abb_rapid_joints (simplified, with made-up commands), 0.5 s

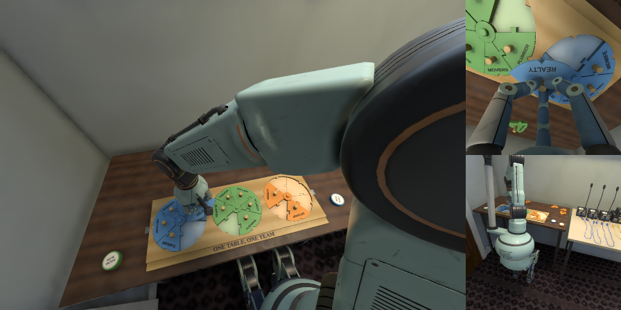R joints -42 7 115 -11 49 -40, 301 262 862, 1 0 -100, 3 100 0, 7, tips 0 -12 146, 9 5 146, -11 7 146. Torso joints 121. Base. Head -13 50. Camera 65 193 1367, 63 -14 -76, -22 -98 0
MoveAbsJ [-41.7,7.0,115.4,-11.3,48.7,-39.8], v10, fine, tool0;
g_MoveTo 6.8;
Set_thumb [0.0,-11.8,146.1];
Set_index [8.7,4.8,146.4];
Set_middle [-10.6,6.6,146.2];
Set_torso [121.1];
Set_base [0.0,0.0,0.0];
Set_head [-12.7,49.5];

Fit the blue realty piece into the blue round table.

MoveAbsJ [-51.5,7.5,119.2,-13.0,46.1,-38.4], v150, fine, tool0;
g_MoveTo 0.0;
Set_thumb [0.0,3.9,137.3];
Set_index [-10.5,-7.0,133.4];
Set_middle [8.3,-5.2,133.3];
Set_base [0.0,0.3,0.0];
